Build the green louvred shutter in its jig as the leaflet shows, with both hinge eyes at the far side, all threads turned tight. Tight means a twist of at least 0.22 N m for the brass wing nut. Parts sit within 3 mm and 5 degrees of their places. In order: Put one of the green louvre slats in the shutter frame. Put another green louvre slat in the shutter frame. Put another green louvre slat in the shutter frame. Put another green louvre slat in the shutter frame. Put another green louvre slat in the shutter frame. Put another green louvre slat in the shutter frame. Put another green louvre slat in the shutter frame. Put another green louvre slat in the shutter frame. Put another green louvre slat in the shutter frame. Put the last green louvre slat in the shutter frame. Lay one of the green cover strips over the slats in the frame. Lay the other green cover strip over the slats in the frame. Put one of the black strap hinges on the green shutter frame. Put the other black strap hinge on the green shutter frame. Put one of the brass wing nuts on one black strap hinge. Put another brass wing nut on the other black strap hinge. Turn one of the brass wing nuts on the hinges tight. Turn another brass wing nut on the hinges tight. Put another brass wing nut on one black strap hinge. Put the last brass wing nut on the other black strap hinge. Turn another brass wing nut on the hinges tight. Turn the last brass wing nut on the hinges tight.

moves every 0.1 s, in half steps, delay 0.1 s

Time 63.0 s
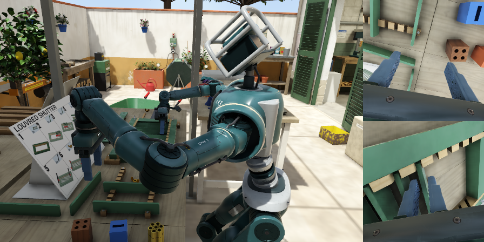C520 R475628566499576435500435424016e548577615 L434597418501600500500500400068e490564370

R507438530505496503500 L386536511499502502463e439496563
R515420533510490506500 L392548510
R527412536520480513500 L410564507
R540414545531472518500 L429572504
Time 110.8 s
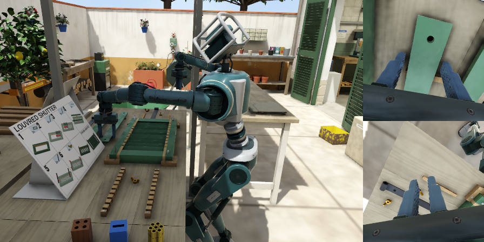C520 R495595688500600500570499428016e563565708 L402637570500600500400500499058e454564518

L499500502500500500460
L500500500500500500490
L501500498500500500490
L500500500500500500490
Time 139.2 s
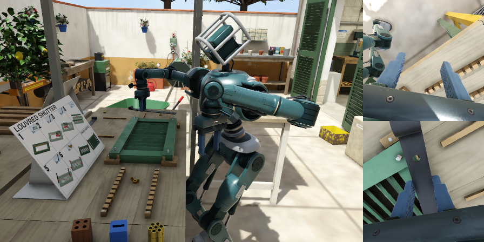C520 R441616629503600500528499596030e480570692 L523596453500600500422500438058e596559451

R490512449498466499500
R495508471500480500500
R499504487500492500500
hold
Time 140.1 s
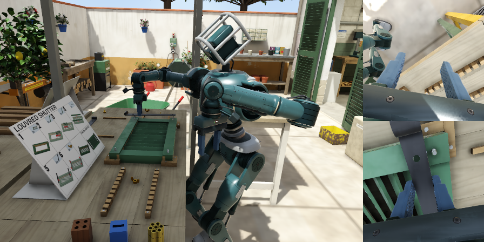C520 R439619617503600500501500600030e470571684 L523596453500600500422500438058e596559451

R504510531
R504512524
R503514514499500497500
R503512507
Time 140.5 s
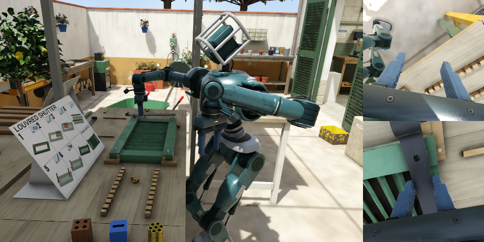C520 R439622623504600499500501600030e475571688 L523596453500600500422500438058e596559451

R501508503501500498500
R500504500
hold
hold
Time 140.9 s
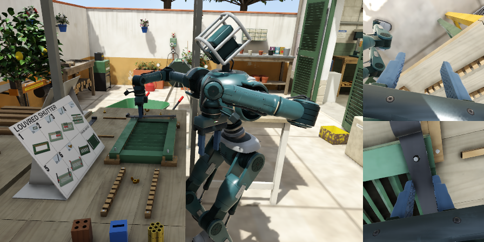C520 R439624624505600500499500600030e475571688 L523596453500600500422500438058e597559451

hold
R500500500500500500500
R500500500501500503500
R500500500500500504500
R503500499500500504500
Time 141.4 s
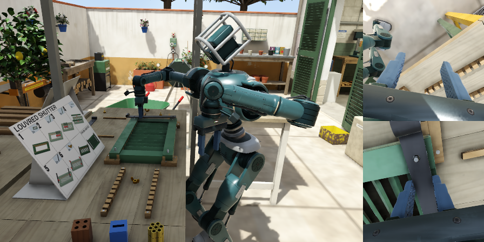C520 R439625624504600500500500600030e475571689 L523596453500600500422500438058e597559451

hold
R498500499501502503500
hold
R498500499499504502500
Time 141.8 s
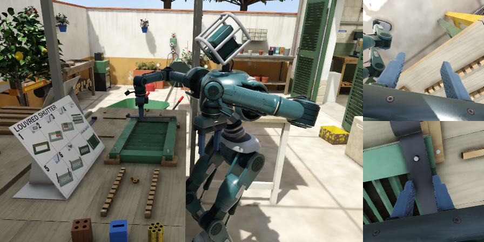C520 R439625624502600500500500600030e476571689 L523596453500600500422500438058e596559451

hold
R500500500501504503500
hold
R501498498500502500500
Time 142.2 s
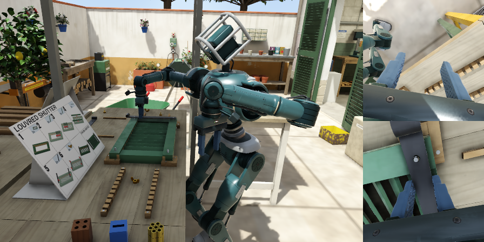C520 R439625624500600500502500600030e476571689 L523596453500600500422500438058e597559451

R501498498
R501500498500500500500
R500502500
R500504500498498499500
R501504503498496499500
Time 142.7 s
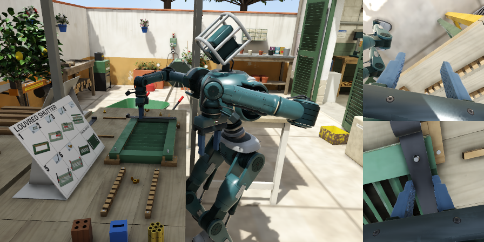C520 R439626623500600500502500600030e476571689 L523596453500600500422500438058e597559451

R501504503500494500500
R501504503
R501502503501494498500
R501500503501494498500
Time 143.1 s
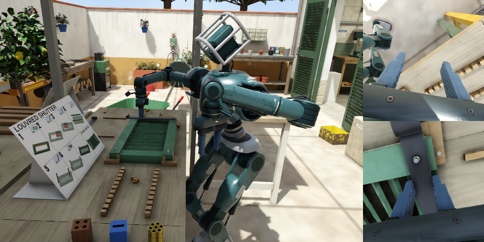C520 R439627624500600499501501600030e477571689 L523596453500600500422500438058e597559451

hold
hold
R501502503502494501515
hold
hold
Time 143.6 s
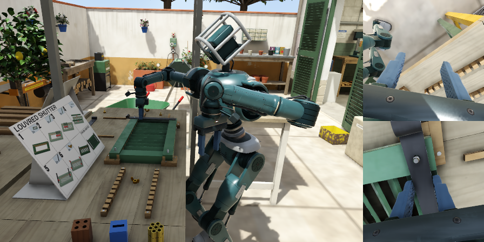C520 R439627624500600500500500600036e477571689 L523596453500600500422500438058e597559451

hold
R501496498
R501488498
R498476506500504500500
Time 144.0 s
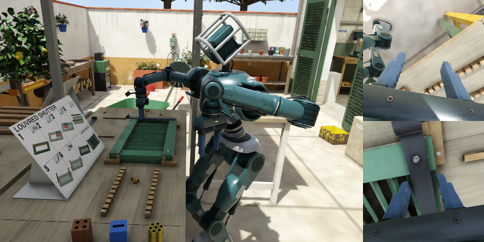C520 R439626624500600500498500600045e477571689 L523596453500600500422500438058e596559451

R497464519500510500500
R495462542500524500500
R491470570500542500500
R486482593498558499500
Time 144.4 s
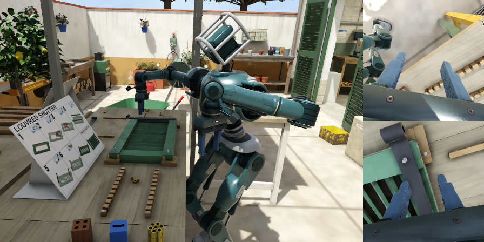C520 R439619631500600500512500599045e480570692 L523596453500600500422500438058e597559451

R484490611498568499500e566500535
R484496618501572498500e566504527 Le502494501
R483498620501574498500e557502522
R482498621500574500500e550496515
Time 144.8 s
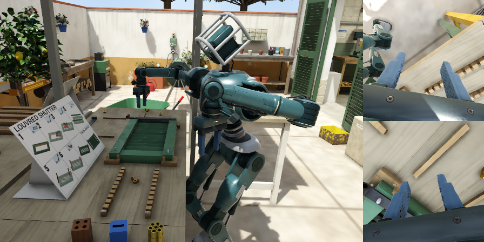C520 R435617655500600499560501580045e494570699 L523596453500600500422500438058e597558451

R483500620502574501500e539502513
R485500621503574499500
R483500620501574498500
R483498620500574500500
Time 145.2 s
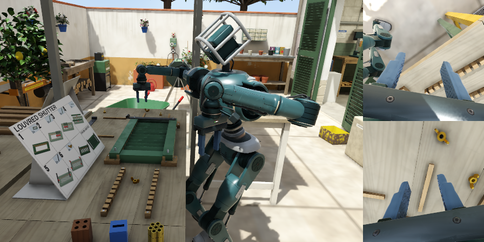C520 R432617682500600499594500534045e504569701 L523596453500600500422500438058e597558451

R483498620502572501500
R483500620503574499500
R482500619501574498500
R481500616502572501500
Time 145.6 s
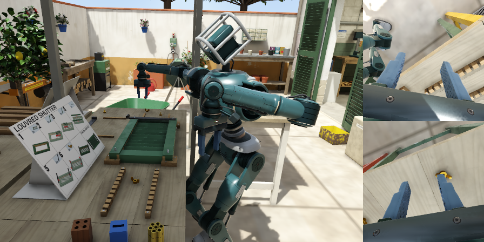C520 R429616708500600498597499477045e504568701 L523596453500600500422500438058e597558451

R482500610502566501500
R484500592503556499500
R488502564503540499500
R492502535503522499500
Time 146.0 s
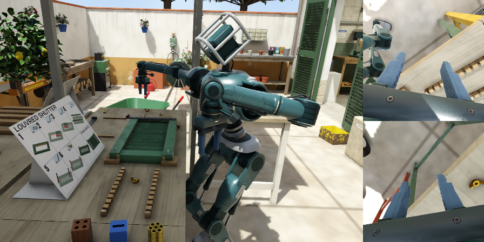C520 R426617730500600498576498436045e493568698 L523596453500600500422500438058e597558451

R496500514
hold
hold
hold
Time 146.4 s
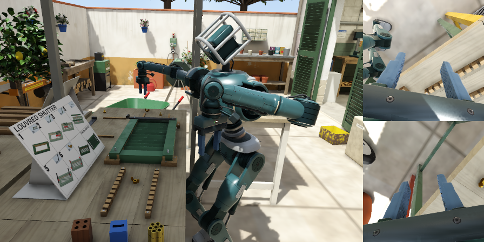C520 R425617733500600498572499431045e489568697 L523596453500600500422500438058e597558451

B498499506
B495497516
B492494527
B489491538
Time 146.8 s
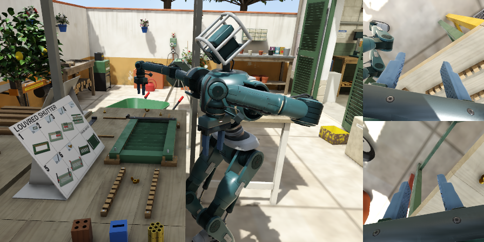C520 R421617730500600499575499433045e488568696 L528596453500600500424500435058e600558453

B485489548
B483487557
B481486564
B480485569
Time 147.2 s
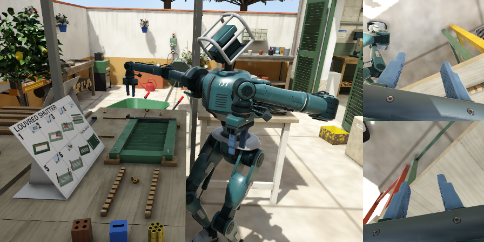C520 R402617715500600499584499446045e475568692 L552596458500600500435500424058e621558467

B478483573
B478482575
B478482576
B478483575
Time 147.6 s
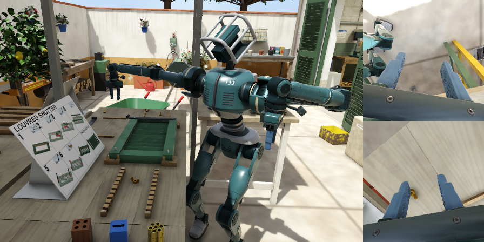C520 R381617687501600499594499466045e457568681 L584596471500600500454500411058e649558495

B479484572
B481485568
B482486562
B484488554
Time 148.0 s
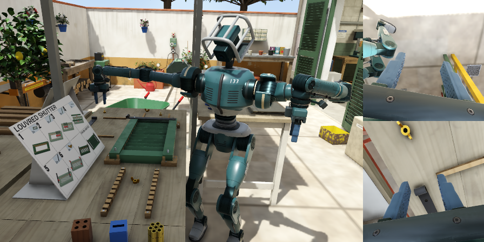C520 R366617656501600499599499488045e441568667 L612596490500600500474500403058e670558528

B486490545
B489492535
B493495525
B496497514
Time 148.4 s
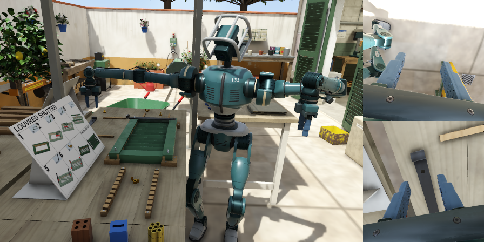C520 R361617637501600499600499501045e433568656 L626596504500600500487500401058e680558552

hold
hold
hold
hold
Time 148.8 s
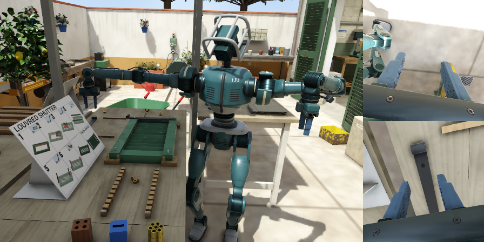C520 R360617635501600499600499502045e432568654 L628596505500600500488500401058e681558556

hold
R500508496
R501520491
R499536483
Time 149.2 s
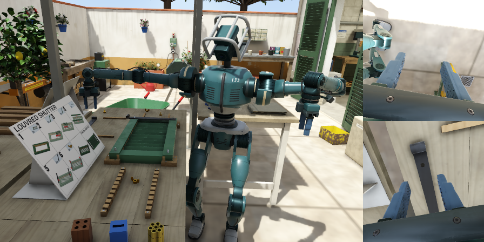C520 R360618634501600499600499502045e432569654 L628596505500600500488500401058e681558556

R499550476
R500558469
R500562469499500502500
R499556476
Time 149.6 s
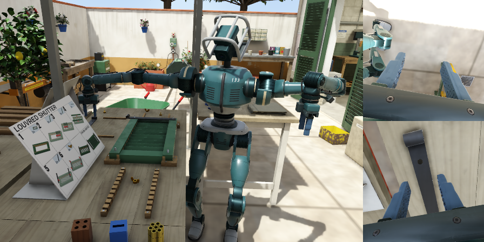C520 R360628629501600499600499502045e431569652 L628596505500600500488500401058e681558556

R499546483
R499532490
R500518496
R500508500
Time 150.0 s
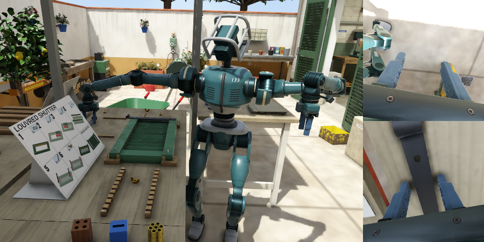C520 R360639625501600499600499502045e430571649 L628596505500600500488500401058e681558556

hold
hold
R500504500500500500460
R500504500500500500460
R500504500500500500460
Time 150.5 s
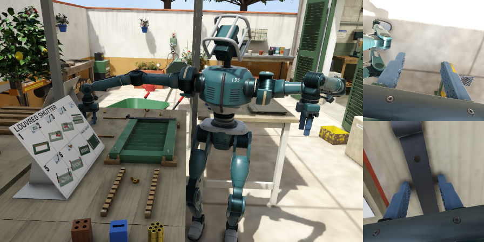C520 R360639625501600499600499502045e430571648 L628596505500600500488500401058e681558556

R500504500500500500465
hold
hold
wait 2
R500496500
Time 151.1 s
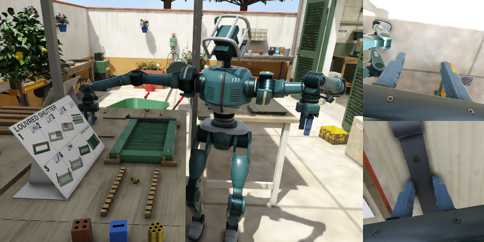C520 R360639625501600499600499502030e430571648 L628596505500600500488500401058e681558556

R503486499
R513466499500496500500
R529452495497494501500
R555450485497488501500
